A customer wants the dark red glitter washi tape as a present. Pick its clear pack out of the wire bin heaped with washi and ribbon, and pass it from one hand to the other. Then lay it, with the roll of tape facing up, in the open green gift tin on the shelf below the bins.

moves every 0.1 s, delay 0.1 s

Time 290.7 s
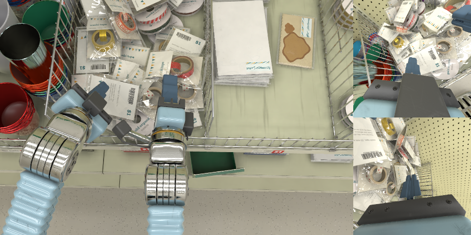C571 R499673330502527596515405527002e499681197 L463677327518564575564550442000e428687224

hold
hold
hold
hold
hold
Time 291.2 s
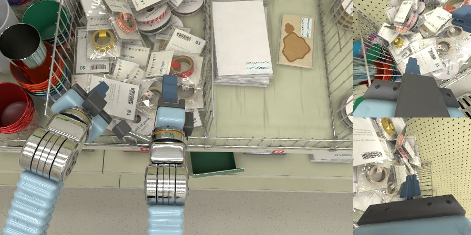C571 R499673330502527596515405527002e499681197 L463677327518564575564550442000e428687224

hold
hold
R500498499501501500500
hold
hold
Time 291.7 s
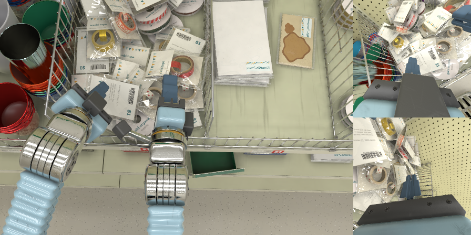C571 R498673330503527596515405526002e498682197 L463677327518564575564550442000e428687224

R501498499500500500500
hold
hold
hold
hold
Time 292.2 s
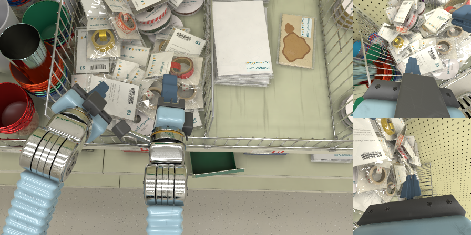C571 R499673330503527596515405526002e498682197 L463677327518564575564550442000e428687224

hold
hold
hold
hold
hold
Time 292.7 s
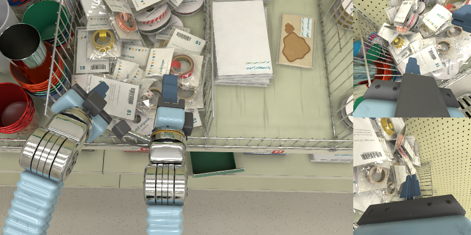C571 R499673330503527596515405526002e498682197 L463677327518564575564550442000e428687224

hold
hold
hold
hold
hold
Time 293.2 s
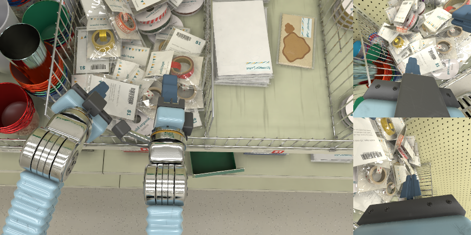C571 R499673330503527596515405526002e498682197 L463677327518564575564550442000e428687224

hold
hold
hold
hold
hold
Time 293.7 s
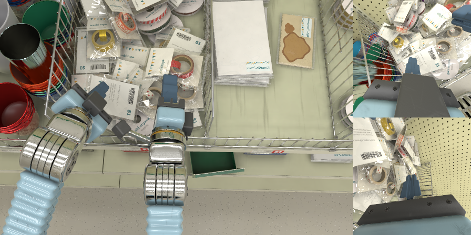C571 R499673330503527596515405526002e498682197 L463677327518564575564550442000e428687224

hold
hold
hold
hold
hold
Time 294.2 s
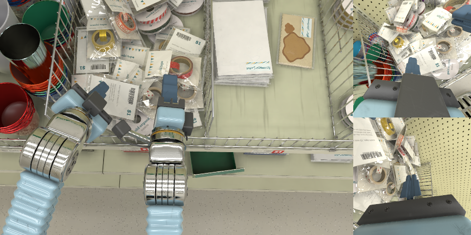C571 R499673330503527596515405526002e498682197 L463677327518564575564550442000e428687224

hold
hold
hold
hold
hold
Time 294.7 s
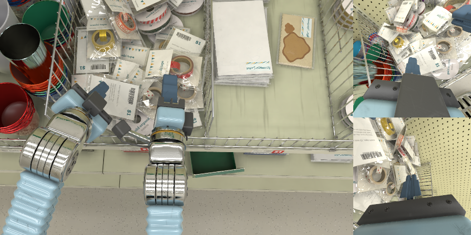C571 R499673330503527596515405526002e498682197 L463677327518564575564550442000e428687224

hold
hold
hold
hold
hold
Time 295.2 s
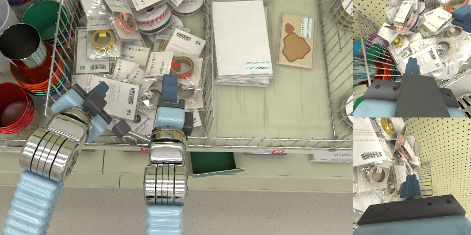C571 R499673330503527596515405526002e498682197 L463677327518564575564550442000e428687224

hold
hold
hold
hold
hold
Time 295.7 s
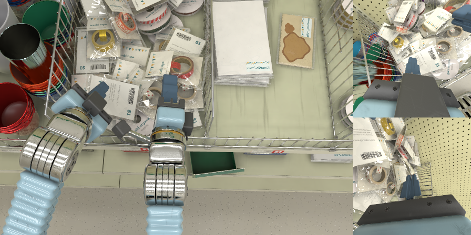C571 R499673330503527596515405526002e498682197 L463677327518564575564550442000e428687224

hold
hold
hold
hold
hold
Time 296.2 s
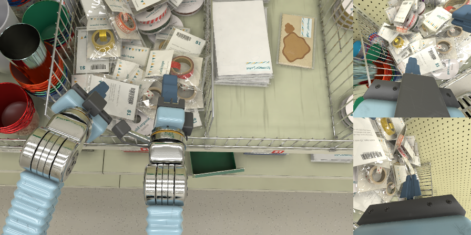C571 R499673330503527596515405526002e498682197 L463677327518564575564550442000e428687224

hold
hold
R498493490 L499496485500502500500
R496488480 L498493469501503500500
R493482468 L496490454501505500500
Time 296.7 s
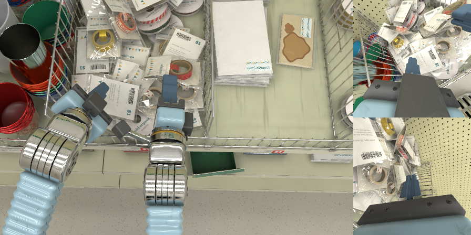C571 R498671328503527596515405526002e498681194 L463677324519564574564550441000e423683217

R493483463499499500500e496496472 L496491448501507500514
R495486459498498501500 L494493446502511499500
R498490456498497502500 L493495447503515499522
R500494452497496503500 L496496455503517500500
R501497448496495503500 L501496465503518500509
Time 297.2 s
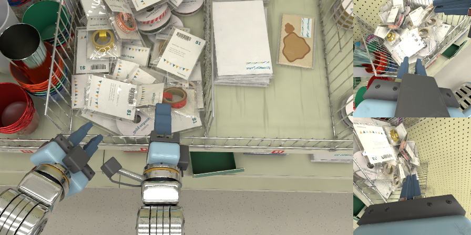C571 R495665307499529596515405528002e500678174 L460673297533560573552552433030e405677192

R502498446496495504500 L509495471504522500500
R502498446496495504500 L515494473505526500507
R502498447495494503500 L522492475506529499500
R503499451495494503500e509506464 L526491477507531499507
R503502459494493505500e499508473 L527491480507531499500
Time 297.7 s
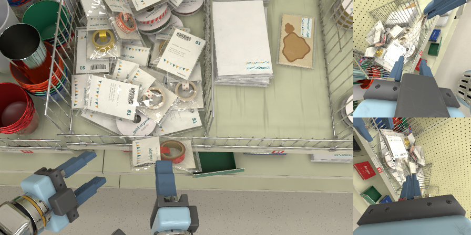C571 R496664279487535593518409537002e509678151 L467671282563554556519559422050e401677185

R503504470492490506500e495505486 L524491482506529499504
R504507485490486508500e508497502 L521493485505524499500
R506510497489483511500e523491516 L516494488504518499500
R507514508487480513500e530487531 L509497493502510500500
R508515514486478513500e531487542 L503498497
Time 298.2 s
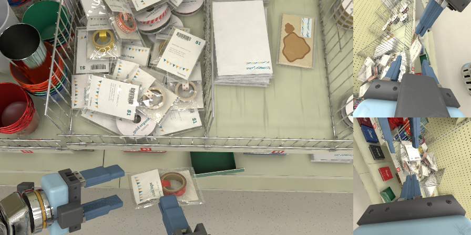C571 R498669269460545580520419556002e516677153 L477668274583549529486567427055e403678192

R507512514488481511500e527489541
R506509510491486509500e523494533 L501499499500500500500
R503504504495492505500e514497518 L500498499
hold
R500498499
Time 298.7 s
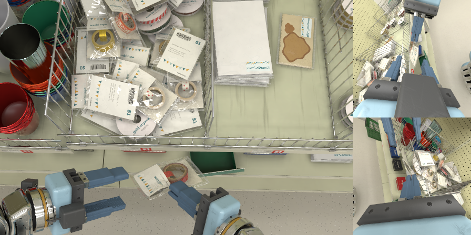C571 R501674275435548558515433573002e526673167 L477668274583549528485567427055e403678192

hold
hold
hold
hold
hold
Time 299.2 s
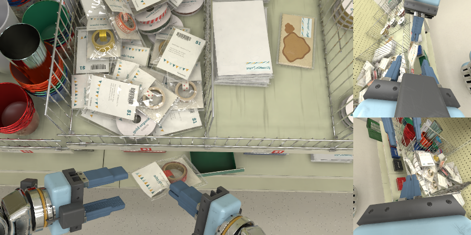C571 R501674275435548558515433573002e526673167 L477668274583549528485567427055e403678192

hold
hold
hold
hold
hold
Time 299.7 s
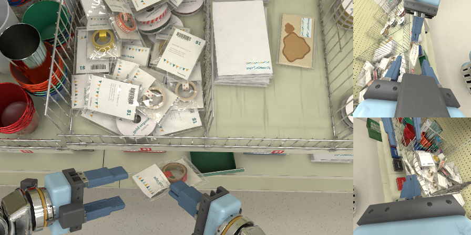C571 R501674275435548558515433573002e526673167 L477668274583549528485567427055e403678192

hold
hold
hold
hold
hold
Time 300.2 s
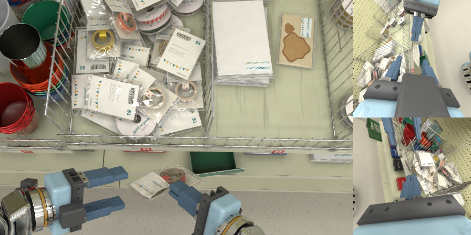C571 R501674275435549558515433573002e526673167 L477668274583549528485567427055e403678192

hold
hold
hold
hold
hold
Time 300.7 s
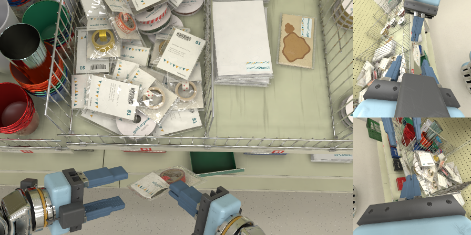C571 R501674275435549558515433573002e526673167 L477668274583549528485567427055e403678192

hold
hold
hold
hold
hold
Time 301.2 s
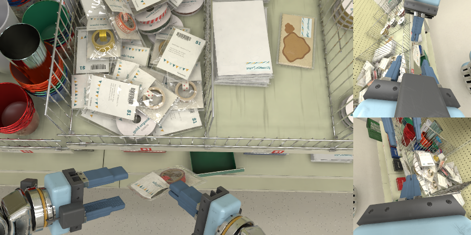C571 R501674275435549558515433573002e526673167 L477668274583549528485567427055e403678192

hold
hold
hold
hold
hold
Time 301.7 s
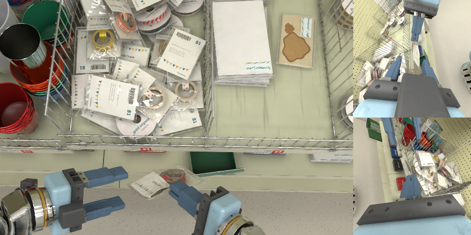C571 R501674275435549558515433573002e526673167 L477668274583549528485567427055e403678192

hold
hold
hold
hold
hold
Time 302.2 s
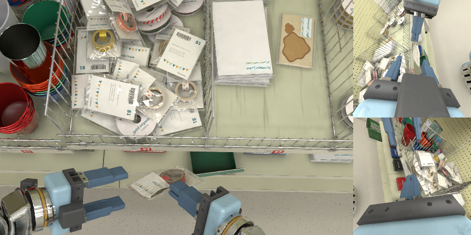C571 R501674275435549558515433573002e526673167 L477668274583549528485567427055e403678192

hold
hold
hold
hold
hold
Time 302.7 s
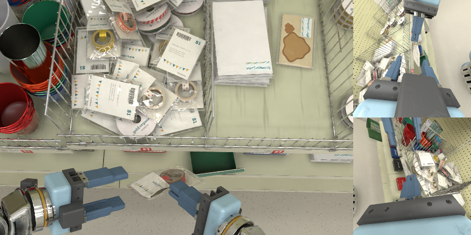C571 R501674275435549558515433573002e526673167 L477668274583549528485567427055e403678192

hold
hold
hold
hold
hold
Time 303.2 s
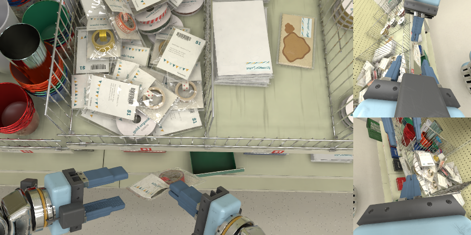C571 R501674275435548558515433573002e526673167 L477668274583549528485567427055e403678192

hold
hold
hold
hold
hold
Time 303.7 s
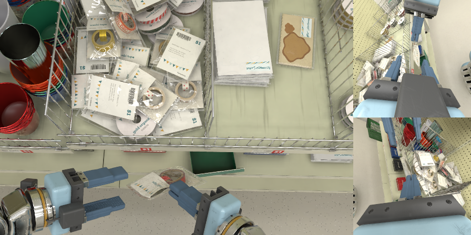C571 R501674275435549558515433573002e526673167 L477668274583549528485567427055e403678192

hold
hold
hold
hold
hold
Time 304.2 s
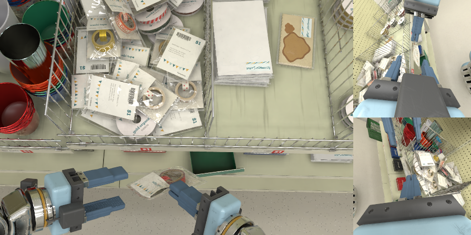C571 R501674275435549558515433573002e526673167 L477668274583549528485567427055e403678192

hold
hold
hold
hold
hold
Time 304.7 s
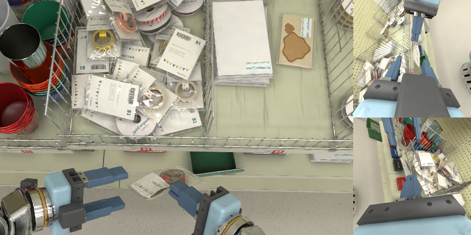C571 R501674275435549558515433573002e526673167 L477668274583549528485567427055e403678192

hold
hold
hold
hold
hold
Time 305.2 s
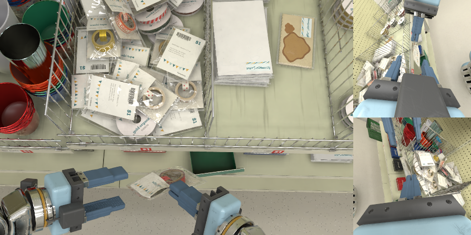C571 R501674275435549558515433573002e526673167 L477668274583549528485567427055e403678192

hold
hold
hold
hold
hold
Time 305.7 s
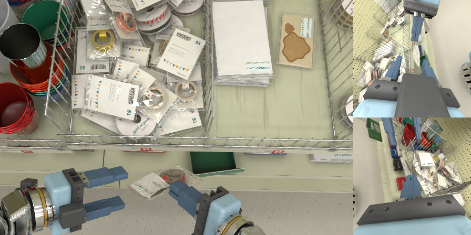C571 R501674275435549558515433573002e526673167 L477668274583549528485567427055e403678192

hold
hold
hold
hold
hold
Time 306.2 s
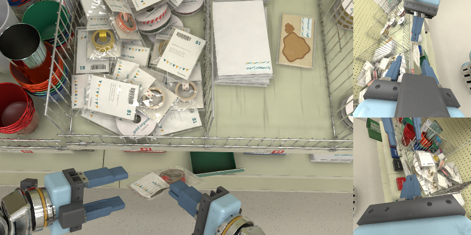C571 R501674275435548558515433573002e526673167 L477668274583549528485567427055e403678192

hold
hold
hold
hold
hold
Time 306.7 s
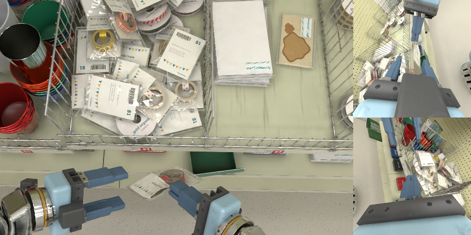C571 R501674275435549558515433573002e526673167 L477668274583549528485567427055e403678192

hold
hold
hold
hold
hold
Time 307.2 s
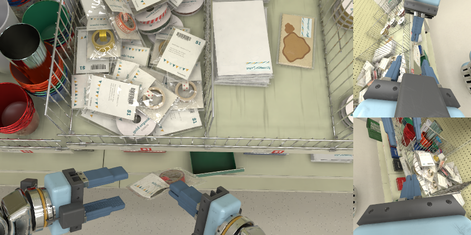C571 R501674275435549558515433573002e526673167 L477668274583549528485567427055e403678192

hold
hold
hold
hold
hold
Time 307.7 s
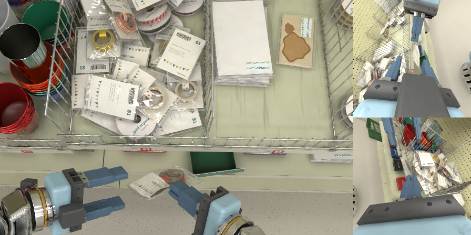C571 R501674275435549558515433573002e526673167 L477668274583549528485567427055e403678192

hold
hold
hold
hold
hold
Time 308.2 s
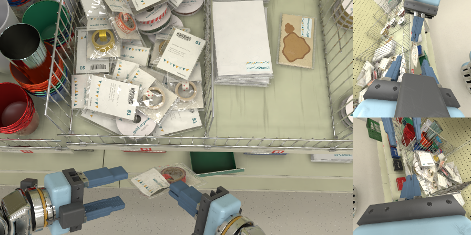C571 R501674275435549558515433573002e526673167 L477668274583549528485567427055e403678192

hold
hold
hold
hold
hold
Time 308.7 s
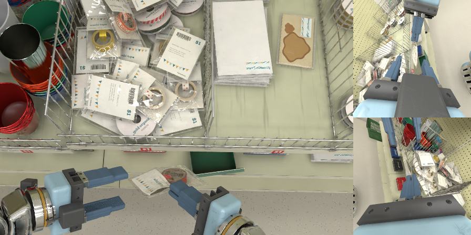C571 R501674275435549558515433573002e526673167 L477668274583549528485567427055e403678192

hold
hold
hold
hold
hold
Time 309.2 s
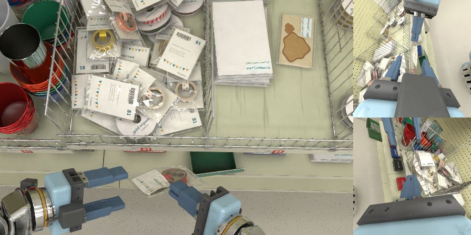C571 R501674275435549558515433573002e526673167 L477668274583549528485567427055e403678192

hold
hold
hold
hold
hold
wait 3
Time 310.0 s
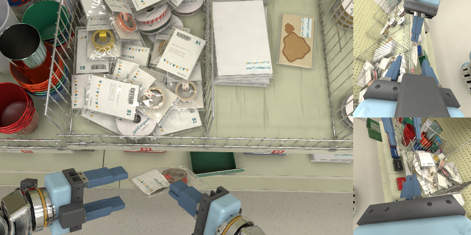C571 R501674275435549558515433573002e526673167 L477668274583549528485567427055e403678192

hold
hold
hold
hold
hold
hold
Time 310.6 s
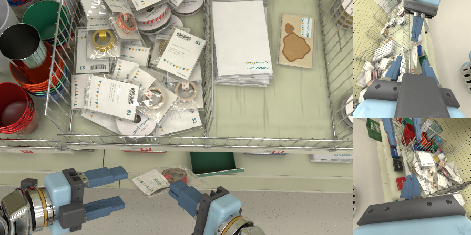C571 R501674275435549558515433573002e526673167 L477668274583549528485567427055e403678192

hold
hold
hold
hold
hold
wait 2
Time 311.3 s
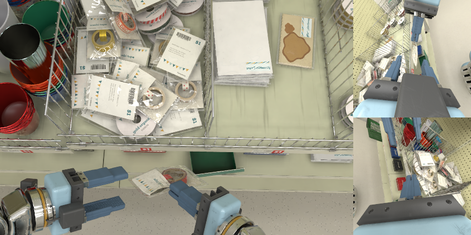C571 R501674275435549558515433573002e526673167 L477668274583549528485567427055e403678192

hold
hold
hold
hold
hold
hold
